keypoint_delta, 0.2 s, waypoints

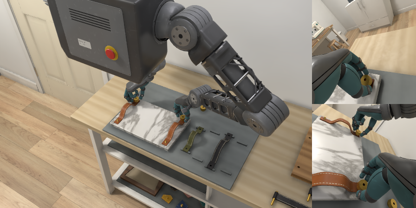R 57 1039 1013, 0 100 0, -54 0 84, 30, tips 15 24 124, 24 69 126, 6 69 126, -10 42 59. L -156 1039 1151, 0 100 1, 98 -1 17, 27, tips 16 -25 124, 24 -67 125, 6 -69 125, -10 -42 57. Base. Camera 1094, -4 69 73, 100 6 0

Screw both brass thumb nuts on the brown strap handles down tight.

R503500500514501525482501474t500500500i500499500m500500500r500499505 L498500501489500529514501468t499501500i500498500m500500500r500502508 B500500500
